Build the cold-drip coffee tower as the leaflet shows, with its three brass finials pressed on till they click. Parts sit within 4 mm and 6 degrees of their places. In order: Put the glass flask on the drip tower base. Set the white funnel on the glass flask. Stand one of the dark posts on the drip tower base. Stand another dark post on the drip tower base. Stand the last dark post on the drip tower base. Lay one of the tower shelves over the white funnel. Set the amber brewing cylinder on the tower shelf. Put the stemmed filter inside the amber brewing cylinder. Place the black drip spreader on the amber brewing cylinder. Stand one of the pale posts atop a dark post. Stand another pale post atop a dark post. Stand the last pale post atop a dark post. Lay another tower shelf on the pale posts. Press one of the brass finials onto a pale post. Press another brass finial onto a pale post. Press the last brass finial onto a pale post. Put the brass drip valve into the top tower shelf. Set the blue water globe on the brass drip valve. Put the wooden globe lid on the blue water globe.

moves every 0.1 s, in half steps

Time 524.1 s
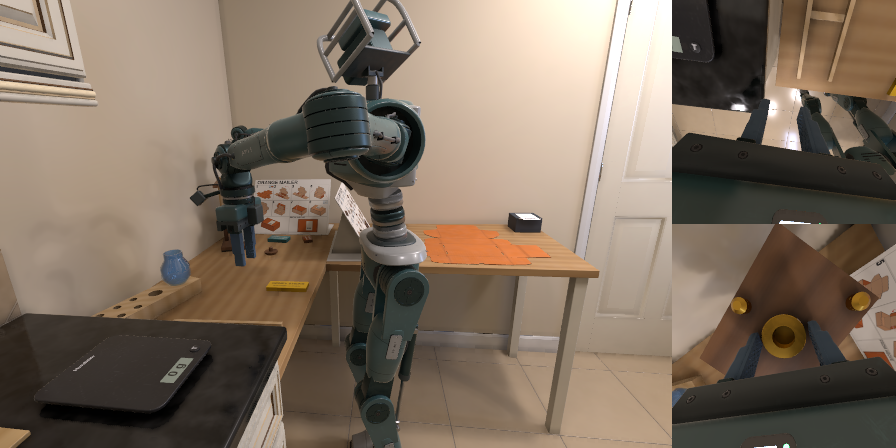C515 R383558645471594518551499586065e472512621 L450570425500600500525500597037e501502371

hold
R500496500
R500476500
R498450496500500500512
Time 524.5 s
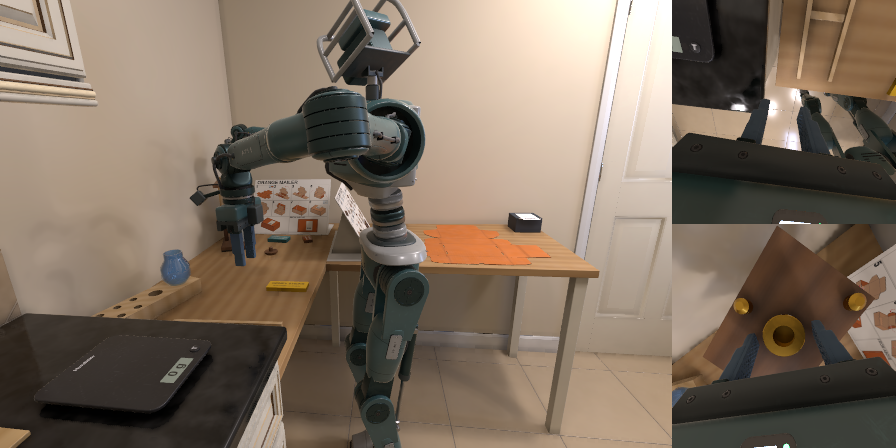C515 R383555645471594518551499586069e472512621 L450570425500600500525500597037e501502371

R498434475502498501500
R494436448502494501500
R490466419503492503500
R484500398503490503500
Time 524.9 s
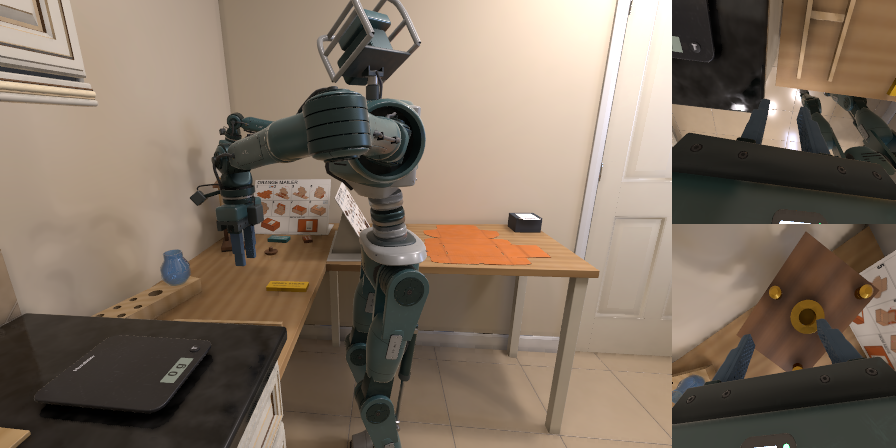C515 R381545632469593518547498588081e472509620 L450570425500600500525500597037e501502371

R483526389502490501500e495506493
R483532389500490503500e488506493
R486534389500492503500e483508489
R486536389500490503500
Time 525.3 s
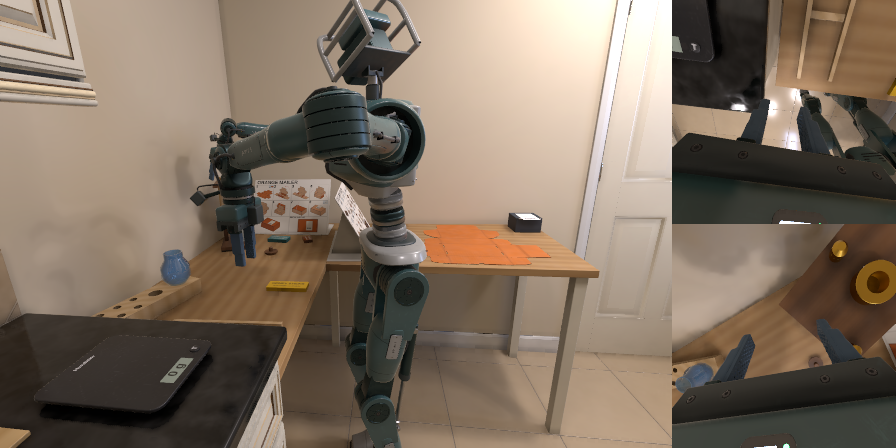C515 R378552609466592517541499591081e469510619 L450570425500600500525500597037e501501371

R484536391500490503500
R484536391500490503500
R484536391500492503500
R484536391500492503500
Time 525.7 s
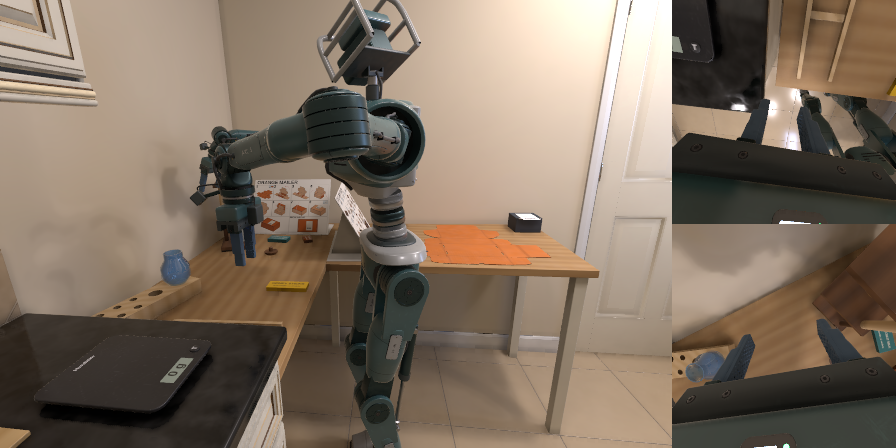C515 R375560586463592515535499594081e463513613 L450570425500600500525500597037e501502371

R483534389500490503500
R484534391502490504500
R484534391502490504500
R484536391500490503500
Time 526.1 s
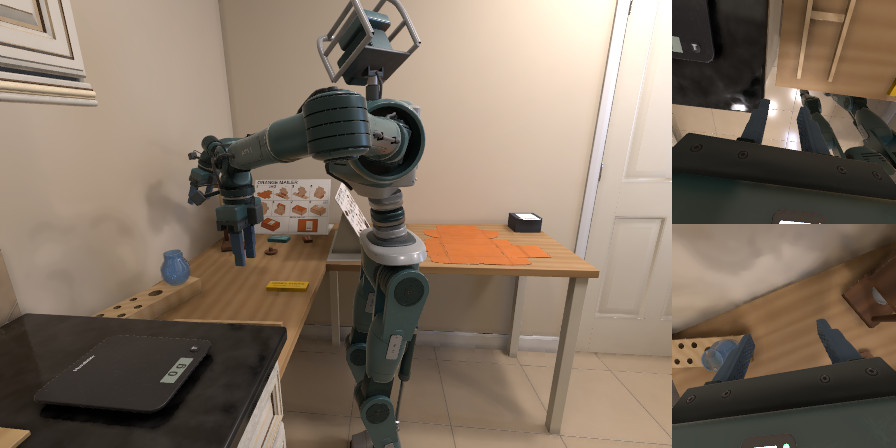C515 R371567563460591513529499596081e454517603 L450570425500600500525500597037e501502371

R483536389500490503500e462514437
R484534391499490504500e463510435
R484534391499492504500
R484536391500492503500
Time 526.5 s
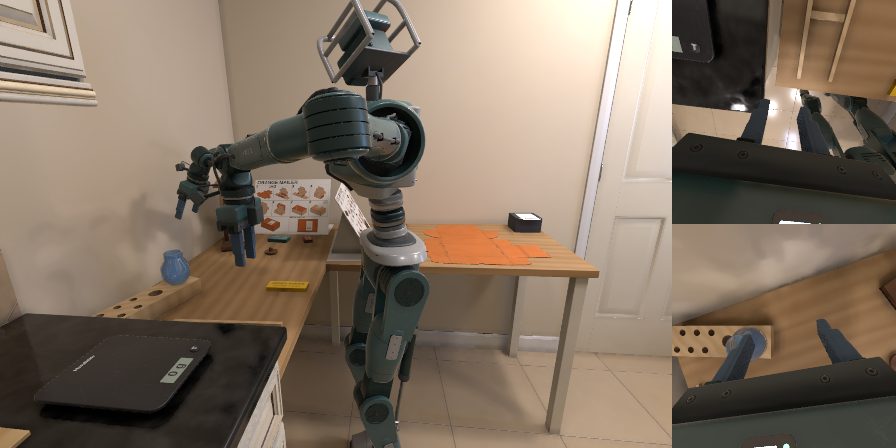C515 R368574540457590510522500597081e447520589 L450570425500600500525500597037e501502371

R484540391502490504500
R486546395502490504500
R488550409499492504500
R489552429500494503500
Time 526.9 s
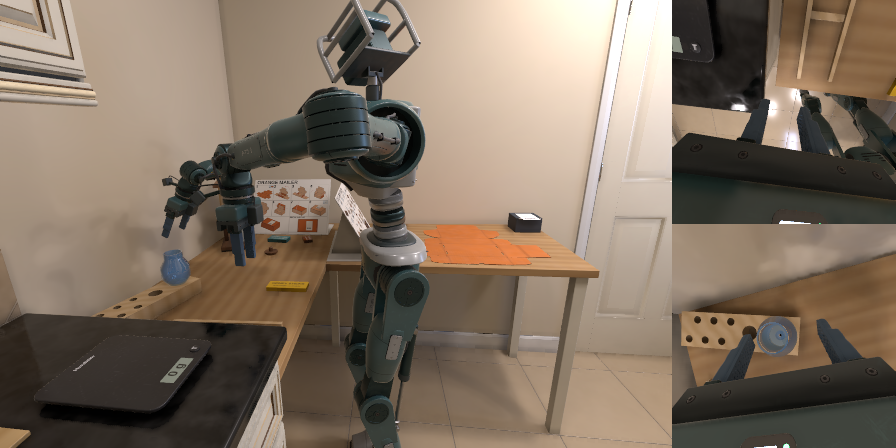C515 R365584520454589508516499599081e442525572 L450570425500600500525500597037e501502371

R495550456499496502500
R496540476
R498524493
hold
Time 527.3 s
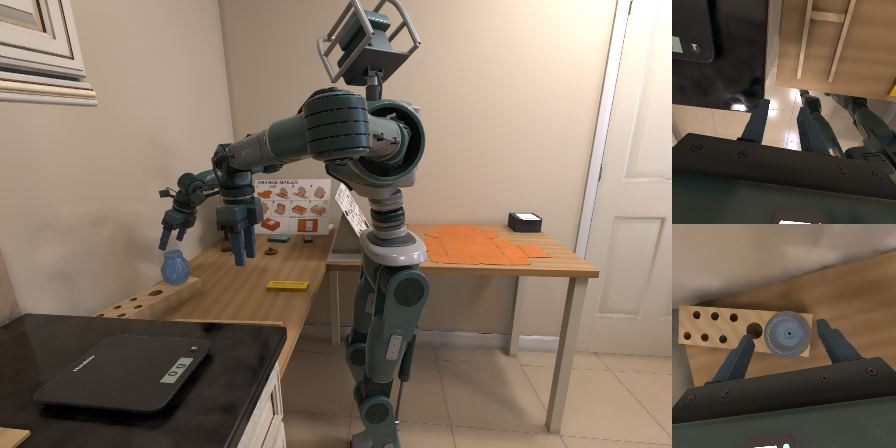C515 R365591515454588507515500599081e442529565 L450570425500600500525500597037e501502371

hold
hold
R500514497
R499530494
R501542496
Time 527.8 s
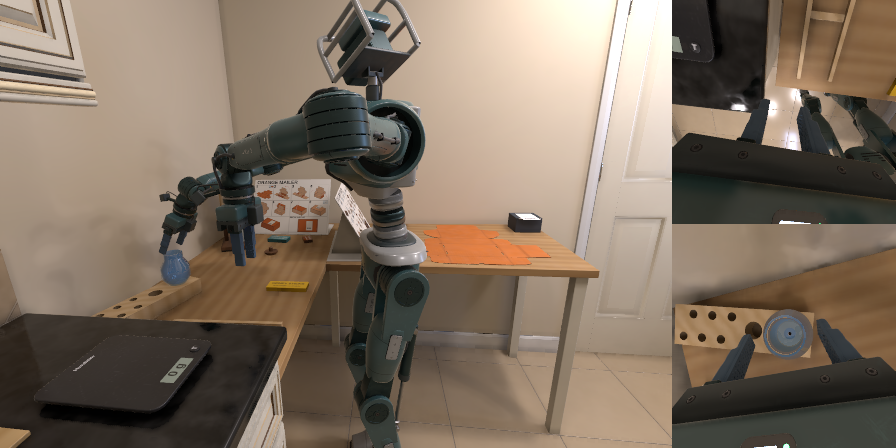C515 R365595515454588507515500599081e442530563 L450570425500600500525500597037e501502371

R498542499
R500536500
R500526500
R500512500
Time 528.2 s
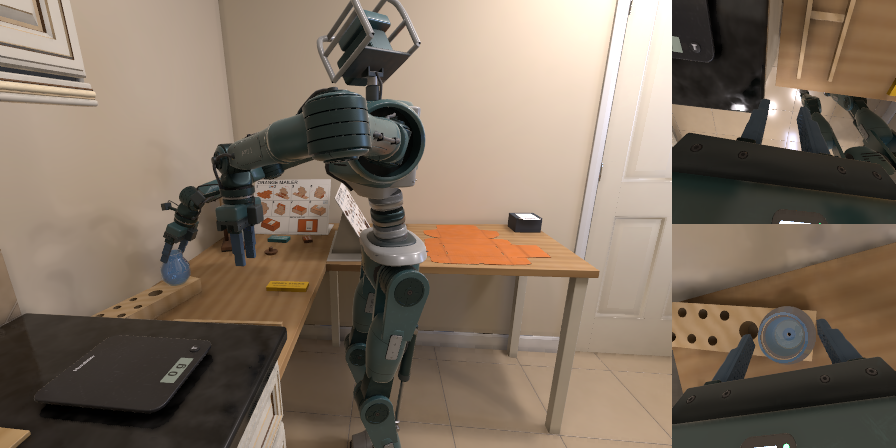C515 R365602515454588507515500599081e443534561 L450570425500600500525500597037e501502371

hold
hold
R500500500500500500493
hold
R500500500500500500493
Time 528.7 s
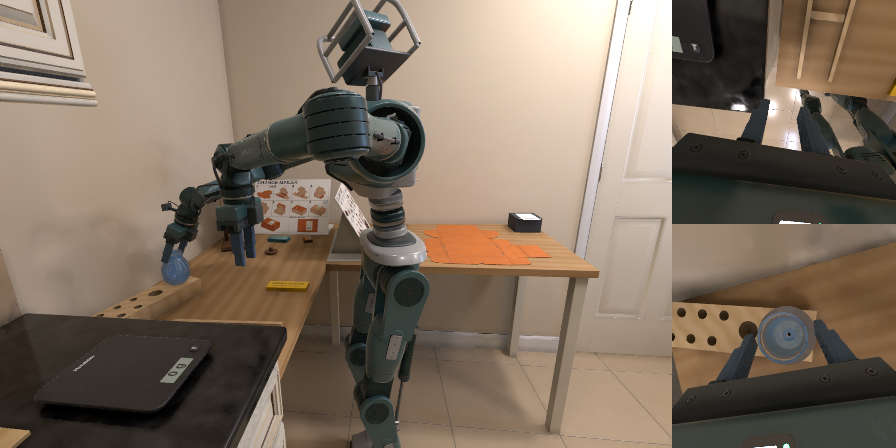C515 R365602515454588507515500599074e443534561 L450570425500600500525500597037e501502371

hold
R500500500500500500493
hold
R500500500500500500493
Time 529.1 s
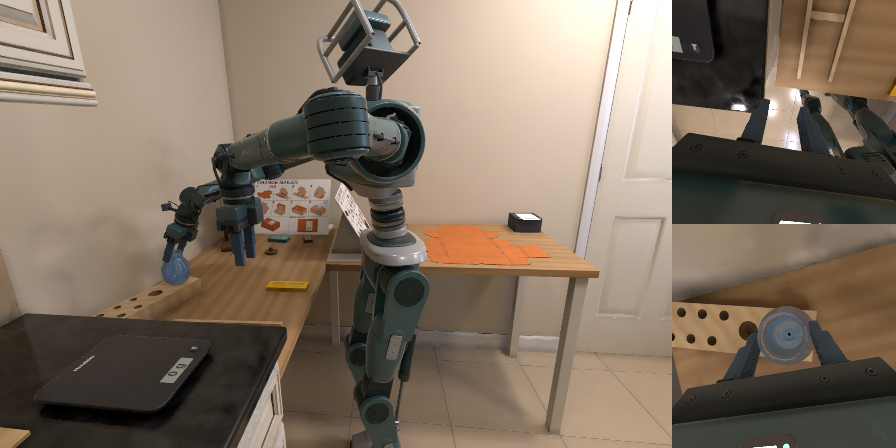C515 R365602515454588507515500599062e443534561 L450570425500600500525500597037e501502371

hold
R500500500500500500493
hold
hold
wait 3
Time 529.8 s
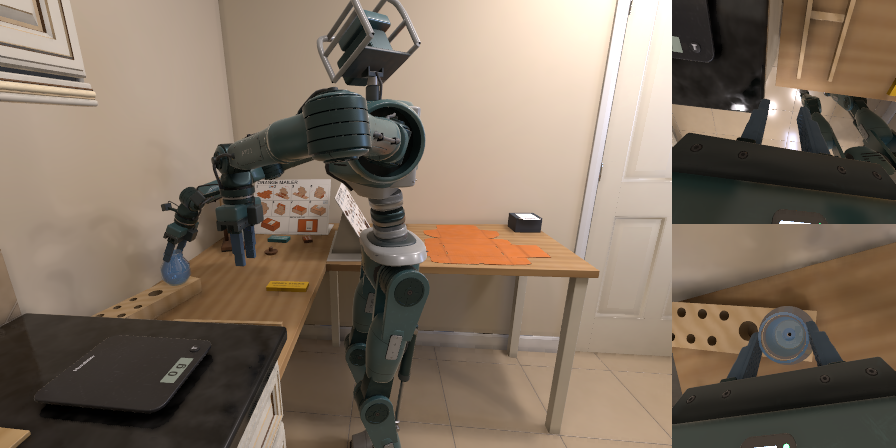C515 R365602515454588507515500599056e443534561 L450570425500600500525500597037e501502371

R500476500
R500448500
R500414500
R503396503
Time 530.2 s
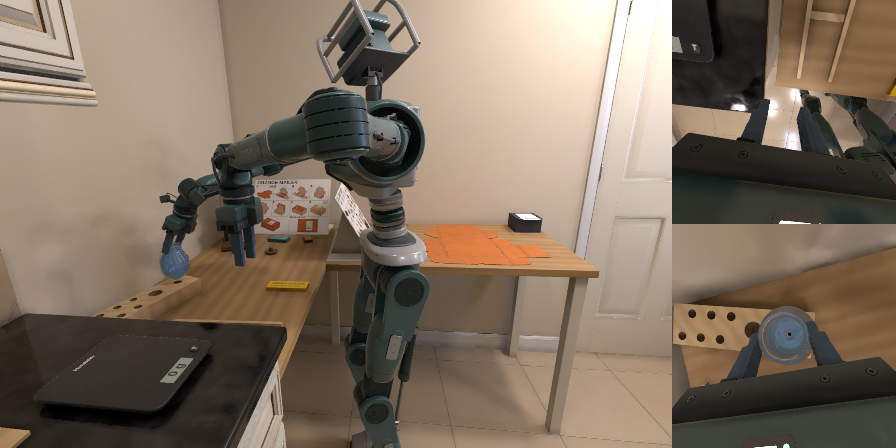C515 R365593515454588507515500599056e442530564 L450570425500600500525500597037e501502371

R502386510
R505388522
R508396543
R511404561
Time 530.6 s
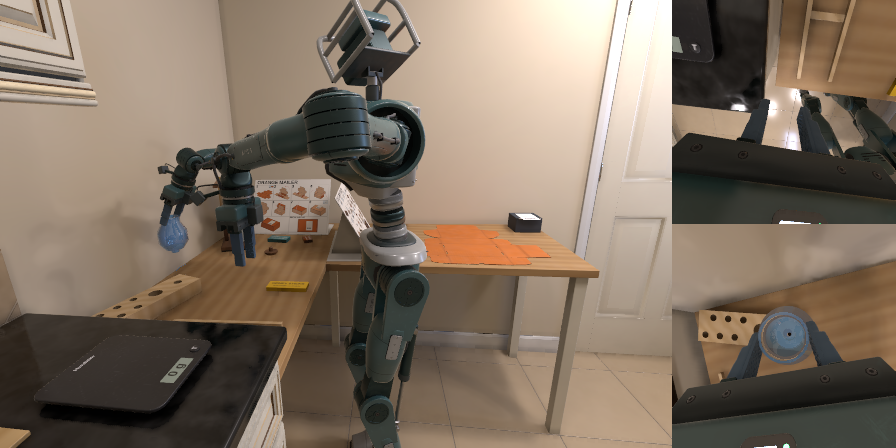C515 R366570519454588507515500599056e441519572 L450570425500600500525500597037e501502371

R516422578500498500500
R518434591
R520448600
R519454605
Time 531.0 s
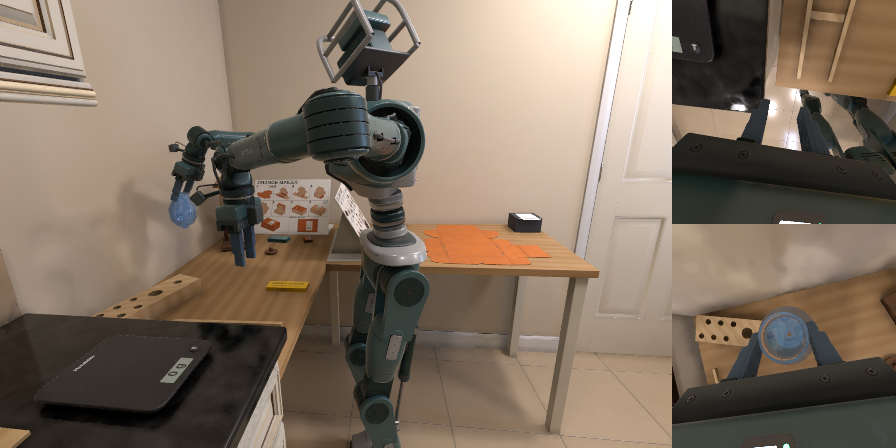C515 R369555537454588507514500599056e446513589 L450570425500600500525500597037e501502371

R519460605
R521460606e544480576
R522460605e547478568
R521460606
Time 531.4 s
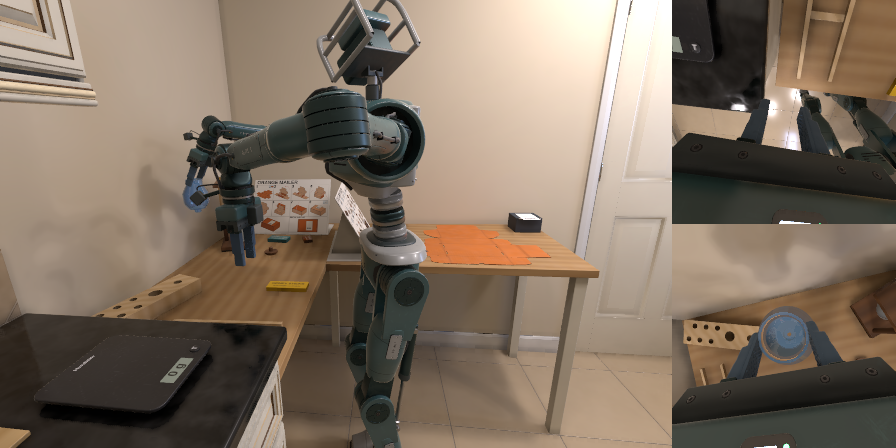C515 R373547559454588507514500599056e455510604 L450570425500600500525500597037e501501371

R521460606
R521460603
R521460603
R522458605
